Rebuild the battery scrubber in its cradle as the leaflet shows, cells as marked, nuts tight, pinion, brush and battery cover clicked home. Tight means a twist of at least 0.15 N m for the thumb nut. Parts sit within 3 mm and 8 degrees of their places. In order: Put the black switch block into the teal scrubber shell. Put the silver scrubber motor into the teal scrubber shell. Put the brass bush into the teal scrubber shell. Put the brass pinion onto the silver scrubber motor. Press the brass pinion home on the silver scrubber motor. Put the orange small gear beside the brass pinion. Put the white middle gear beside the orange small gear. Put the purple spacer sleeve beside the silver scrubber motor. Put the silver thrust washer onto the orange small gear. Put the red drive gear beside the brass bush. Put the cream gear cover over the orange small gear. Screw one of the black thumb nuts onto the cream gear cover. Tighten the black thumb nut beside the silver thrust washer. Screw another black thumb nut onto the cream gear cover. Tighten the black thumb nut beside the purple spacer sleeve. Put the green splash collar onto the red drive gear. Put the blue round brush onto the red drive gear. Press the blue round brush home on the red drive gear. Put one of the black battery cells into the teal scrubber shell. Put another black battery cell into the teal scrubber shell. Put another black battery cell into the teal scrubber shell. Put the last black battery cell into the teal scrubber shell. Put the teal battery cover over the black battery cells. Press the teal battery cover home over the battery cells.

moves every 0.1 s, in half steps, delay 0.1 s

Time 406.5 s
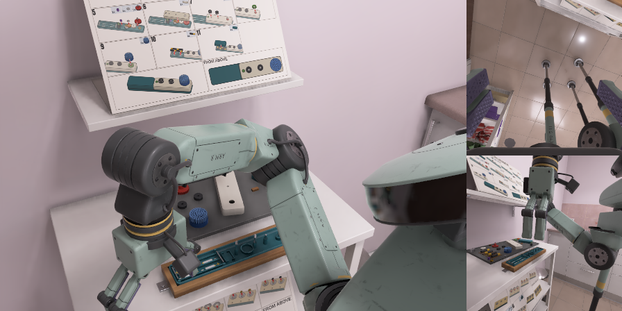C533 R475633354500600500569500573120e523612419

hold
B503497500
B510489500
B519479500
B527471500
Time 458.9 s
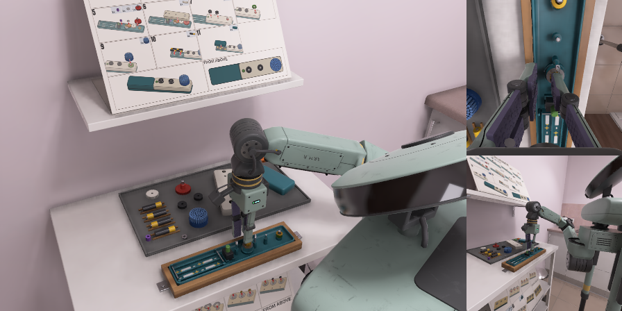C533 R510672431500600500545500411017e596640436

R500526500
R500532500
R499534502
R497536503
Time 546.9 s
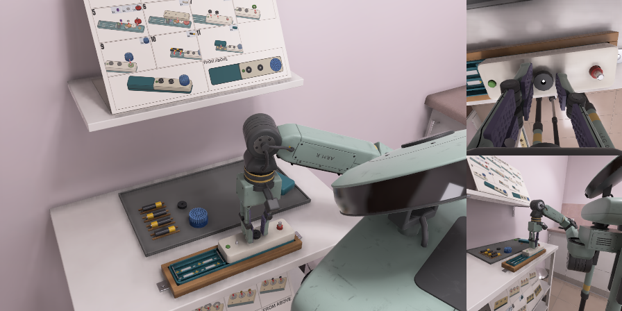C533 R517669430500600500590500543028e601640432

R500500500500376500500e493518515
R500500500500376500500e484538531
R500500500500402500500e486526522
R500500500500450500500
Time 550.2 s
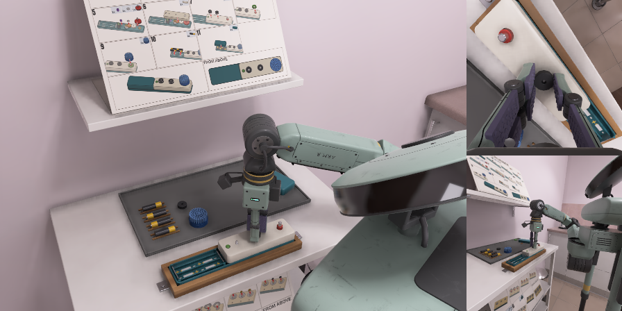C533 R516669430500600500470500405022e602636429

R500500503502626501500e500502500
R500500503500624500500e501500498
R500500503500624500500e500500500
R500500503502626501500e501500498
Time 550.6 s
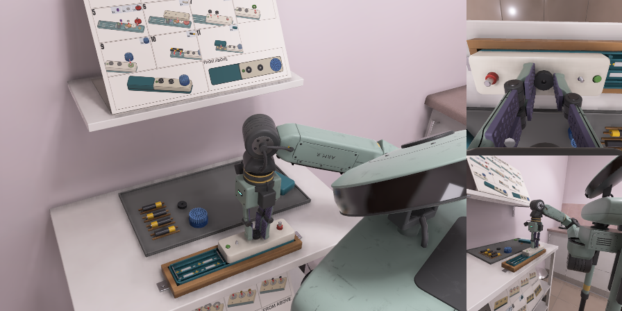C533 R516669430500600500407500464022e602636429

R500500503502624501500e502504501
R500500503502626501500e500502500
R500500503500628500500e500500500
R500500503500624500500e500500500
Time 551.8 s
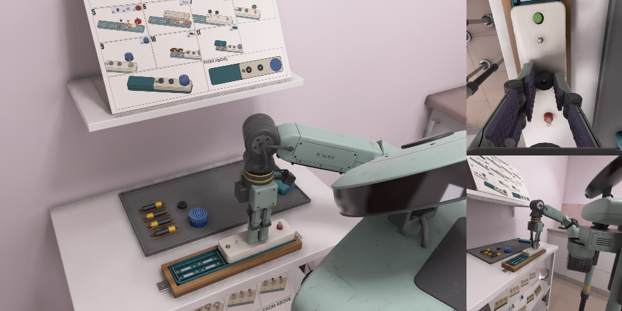C533 R516669430500600500464500593023e602637429

hold
R500500500501472498500e498494499
R500500500501426498500e495506509
R498500499500392500500e493522520
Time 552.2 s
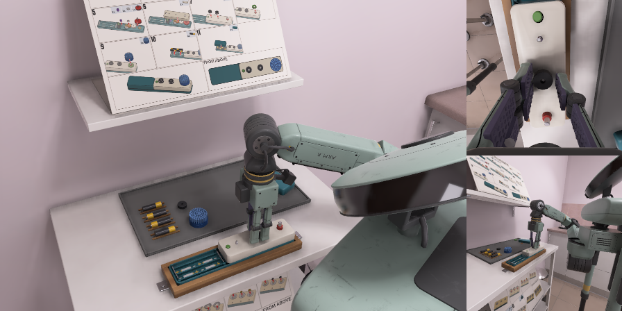C533 R516669430500600500458500591028e602636429

R498500499500378500500e493524520
R500498500500376500500e496512510
R500498500500376500500e499502502
R500500500500376500500e500500500
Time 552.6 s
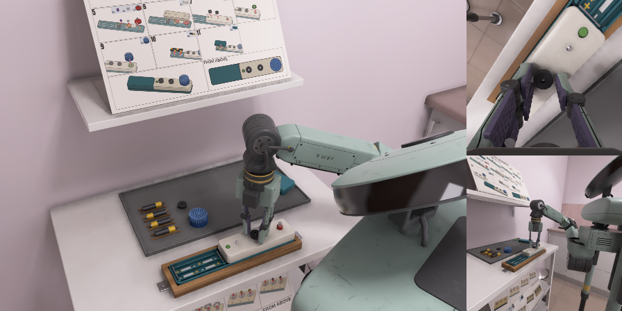C533 R516669430500600500405500532028e601640432

R500500500500374500500e500500500
R500500500500378500500e500500500
R500500500500378500500e500496497
R500500500500378500500e501498498
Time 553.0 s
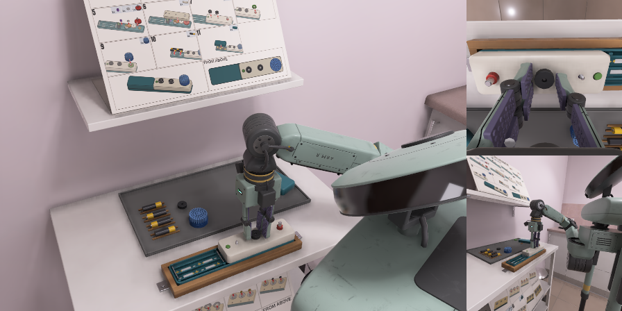C533 R516669430500600500416500446028e601640432

R501500498500378500500e501498498
R501500498500378500500e500500500
R500500500500376500500e501498498
R500500500500378500500e500500500
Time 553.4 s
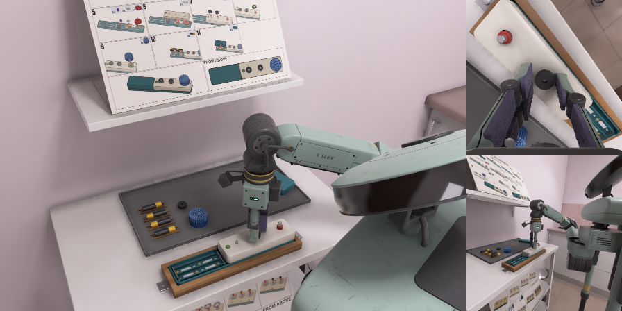C533 R516669430500600500487500401028e601640432

R500500500500376500500e501500498
R500500500500376500500e500500500
R502500501500374500500e501500498
R500500500500402500500e498506506
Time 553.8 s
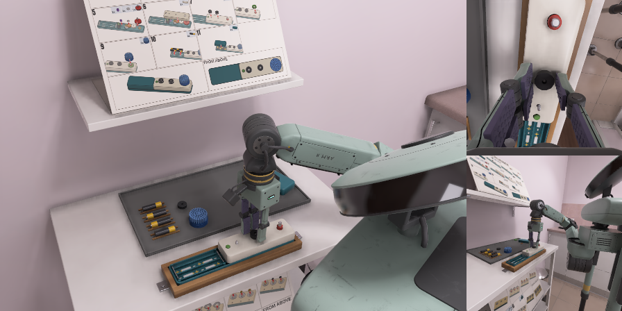C533 R516669430500600500568500426028e601640432

R500500500500450500500
hold
hold
R500500500500502500487
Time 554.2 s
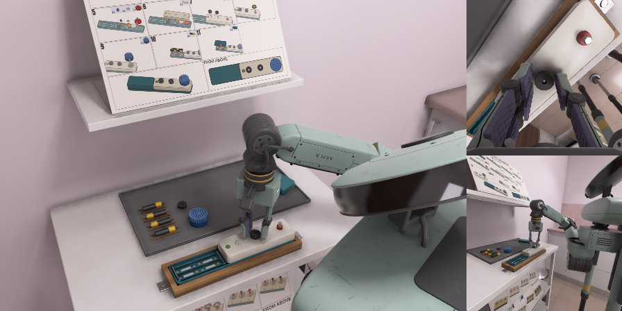C533 R517669430500600500593500463028e601641433

hold
hold
hold
hold
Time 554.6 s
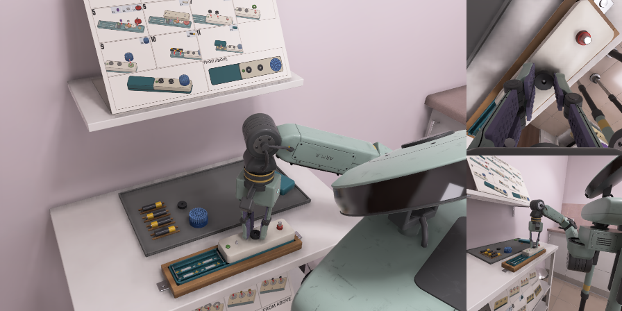C533 R517669430500600500593500462023e601641433

hold
R500500500500500500490
hold
R500500500500508500500
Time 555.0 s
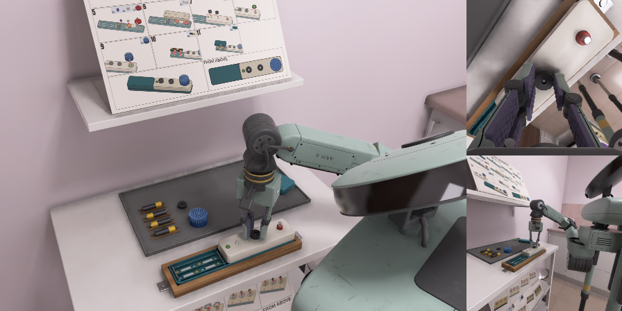C533 R517669430500600500593500462022e601641433

R500500500500548500500
R500500500500592500500e513466469
R500500500500618500500e507482482
R499500502500622500500e501496496
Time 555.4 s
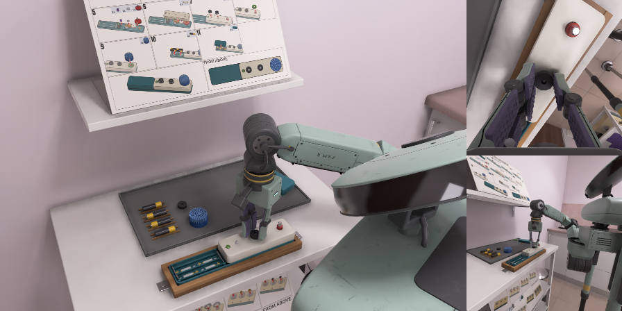C533 R517669430500600500575500434022e602636429

R499500502500624500500e500500500
R499500502502624501500e500500500
R499500502502626501500e500504503
R499500502502624501500e500500500
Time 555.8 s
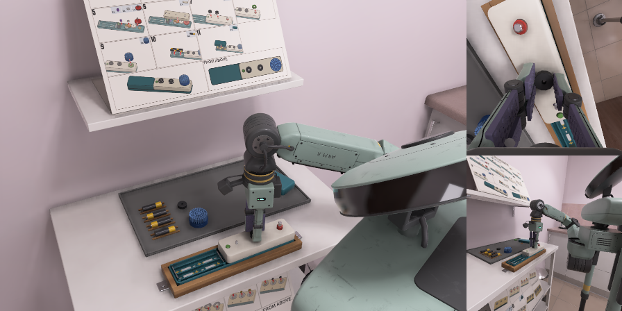C533 R517669430500600499498499400022e603636428

R499500502500624500500e499500502
R497500503500622500500e500500500
R499500504500624500500e499502502
R499500504503624500500e500500500
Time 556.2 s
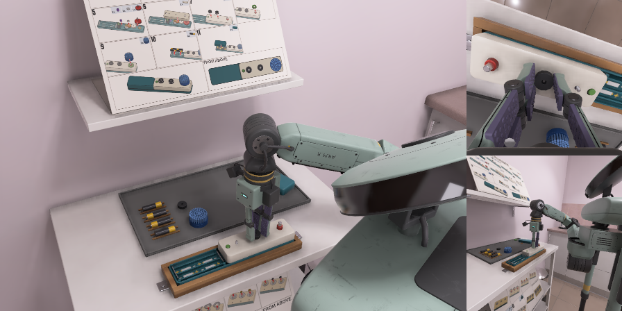C533 R516669430500600499422500438022e602636429

R500500503503626500500e502502501
R500502503502618501500e502506501
R500502503500578500500e500506503
R500500503500534500500
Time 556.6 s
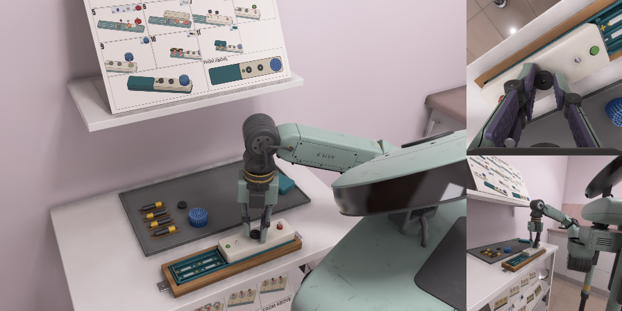C533 R516669430500600500401500517022e602636429

hold
R502500501
R502500501500502500510
R502500501500502500506
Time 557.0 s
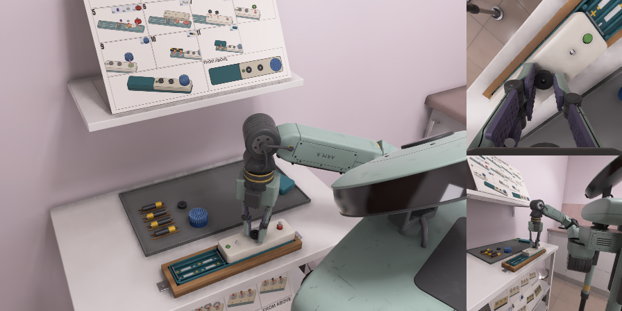C533 R516669430500600500405500531022e602637429

hold
hold
R500498500
R500486500
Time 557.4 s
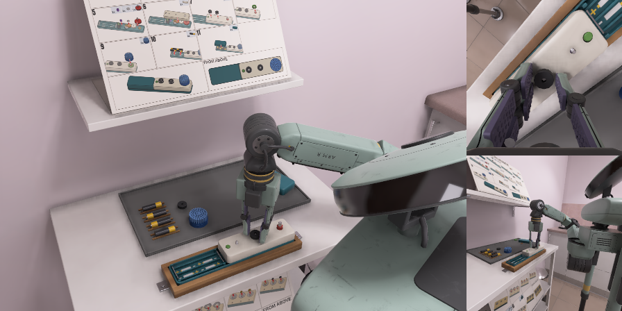C533 R516669430500600500405500532028e602637429

R497476503503494500500
R488476511503472503500
R474484520505444504500
R464492529508422507500e470518535
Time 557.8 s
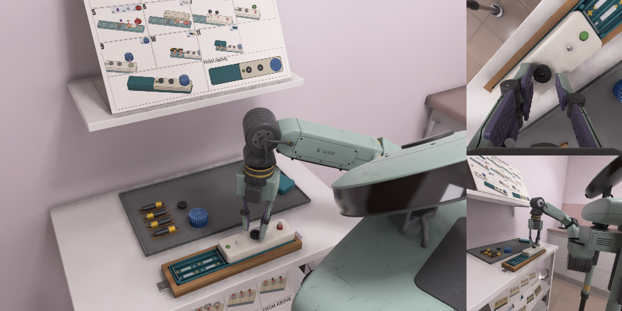C533 R516665431499600501403499525028e601636430

R457496534510412506500e475506523
R453498539515404507500e473510525
R449502543518402507500e476510522
R448504545520400507500e474520527
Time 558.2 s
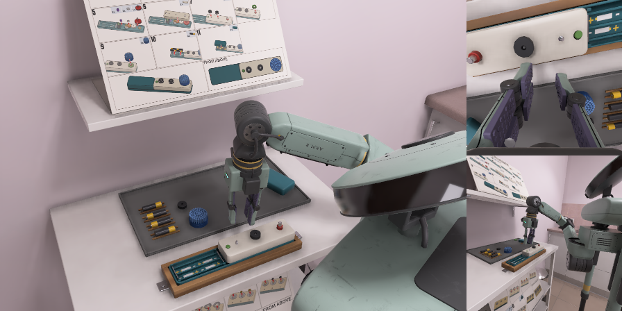C533 R507664438493600505407495464028e594639437

R447504546523402507500e479516521
R447508546526404507500e478522523
R447508546530404505500e472536529
R444508547534402503500e479526521
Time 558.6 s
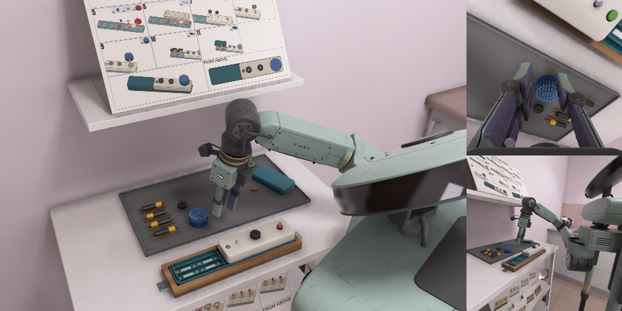C533 R496665447482598512452502412028e589643442

R444508547537404503500e481520516
R448506545540406500500e484528518
R448508545543406500500
R451508542544410498500
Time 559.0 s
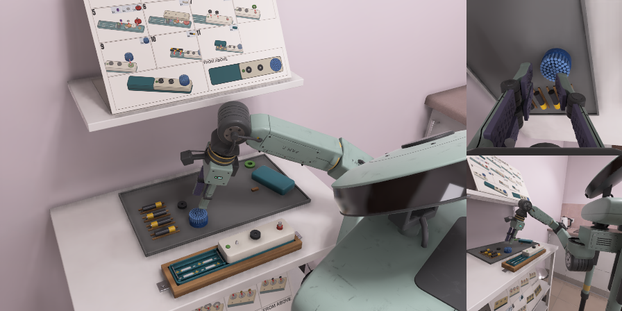C533 R484667457470593519518525405028e584649446

R456506539544416495500
R463506534542426494500
R469506526536436495500
R481502516522462496500
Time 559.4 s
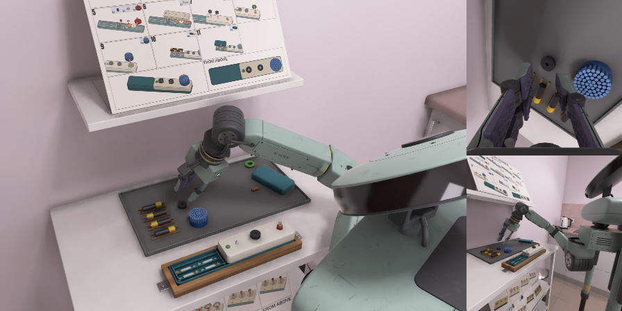C533 R475668465459588525567548443028e580656450

R495500506510486498500
hold
hold
R500500500499500502506
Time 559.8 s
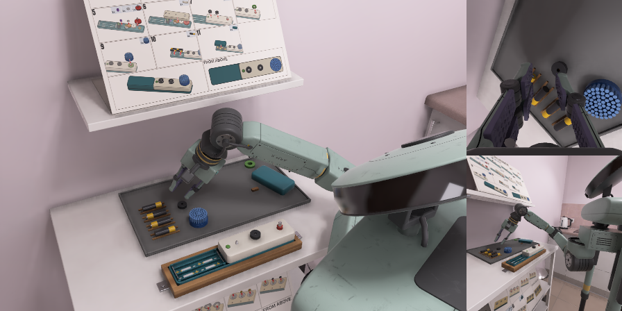C533 R473669467456586527576551461028e580658451

hold
hold
hold
R500502500
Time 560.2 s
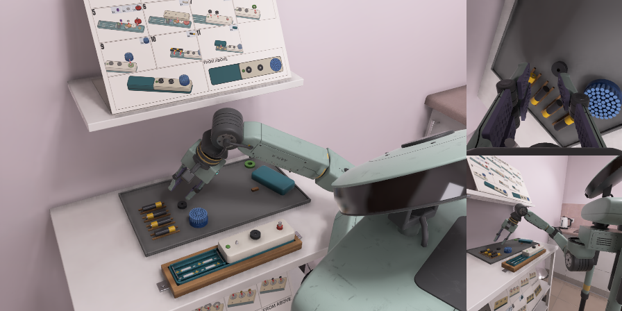C533 R473669467456586526576552461034e580659451

R498522499498500496500
R497544500495500490500
R495548503481500470500
R493536505470500450500
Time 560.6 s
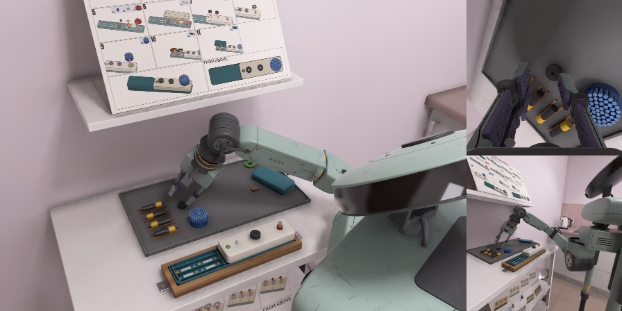C533 R472675467460588524578547459034e579660451

R490528505463500439500e389416509
R492522503468500443500e392430502
R496510505482502466500e429462499
R499504502493500486500
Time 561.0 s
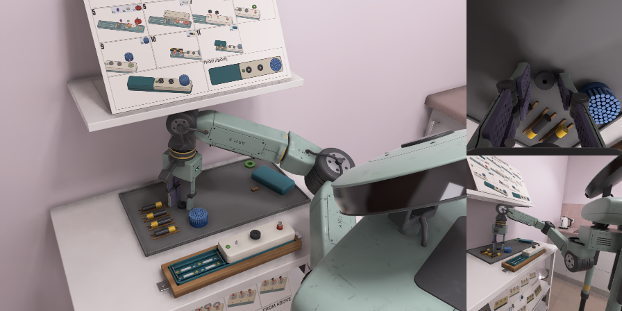C533 R471680468498600501588502453034e560647453

hold
hold
R498500499500500500481
hold
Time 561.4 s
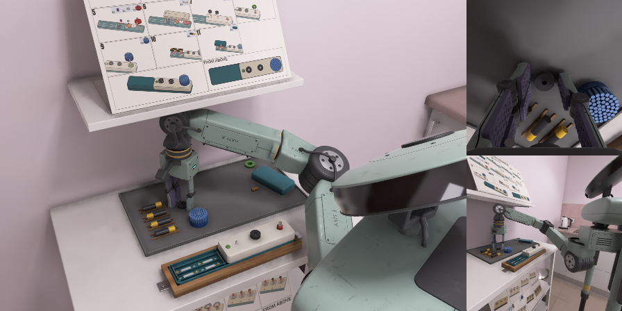C533 R471680468500600500588500453034e556646453

hold
hold
hold
hold
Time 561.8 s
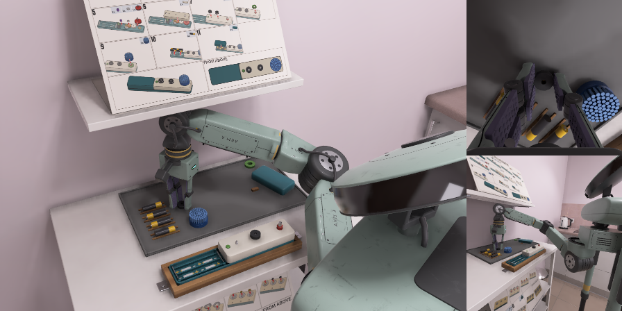C533 R471680468500600500588500453022e556646453

hold
R500500500500500500490
R500498500502500504500
R503490500504500522500
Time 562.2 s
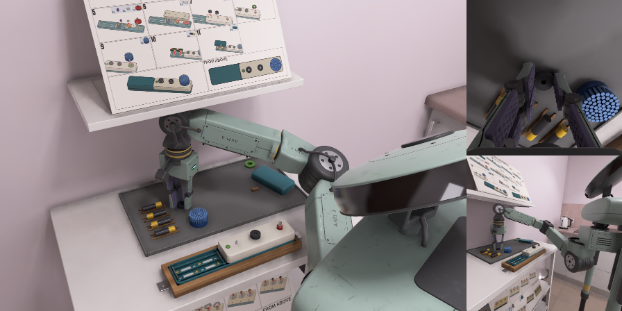C533 R471680468500600500588500453022e556646453

R511480499509496545500
R530472496520474560500
R548466491533446560500
R558460476542424540500
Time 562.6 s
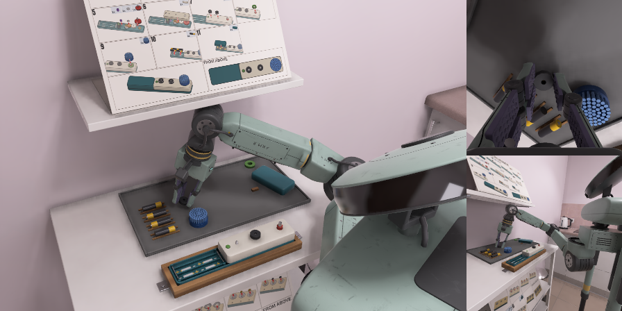C533 R474676467468594508588533466022e572652452

R558456460545414510500
R554456441537406479500
R551458425524404457500e492420488
R548464414512406447500e483384480
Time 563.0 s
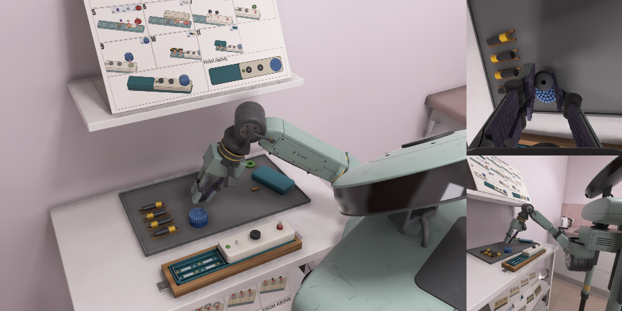C533 R486667458459591509587537532022e588661447

R549470404505406449500e481378470
R547478400503408457500e476422482
R547484400503412466500e473462498
R542494409507422474500e475490507
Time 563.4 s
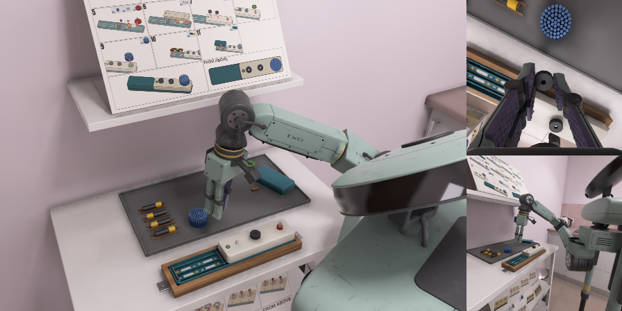C533 R496661439488599498555508583022e585641443

R537502421507432480500e479498509
R522510450505458488500
R509516481501484493500
hold
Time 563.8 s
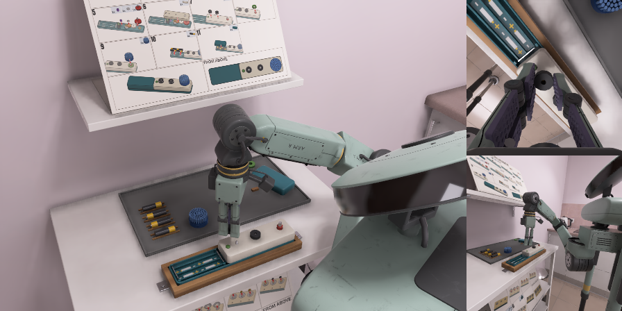C533 R502662426499600501520499598022e582640444

R500506500498500499500
hold
R500500500
hold
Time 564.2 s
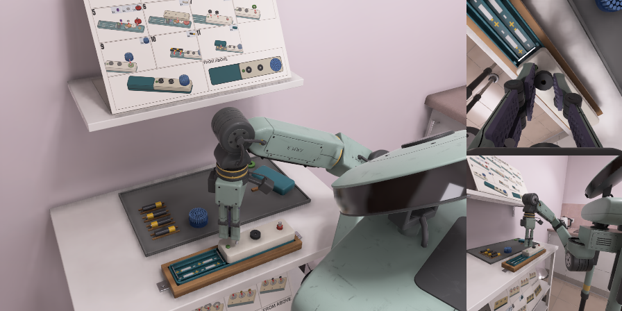C533 R503663426500600500520500598022e582641445

R510502498
R520506496
R518514497e523506491
R508518499e522496487
R503518500e517490486
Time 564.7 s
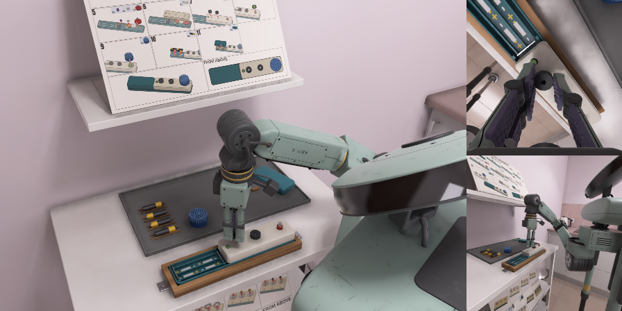C533 R505665425500600500520500598022e585642444

R500514500e515490489
R500510500e508494494
R500508500e504500498
R500512500e503504500
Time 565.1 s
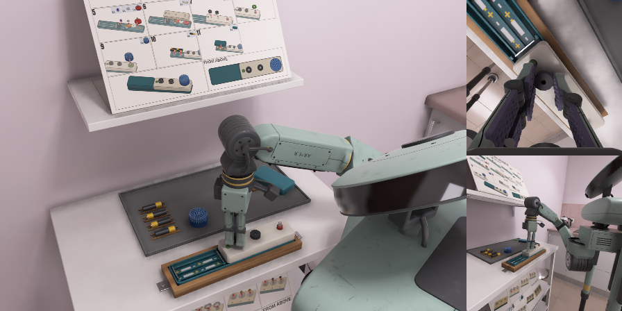C533 R506667425500600500520500598022e588640442

R500514500
hold
hold
R500502500
R500490500500500500500
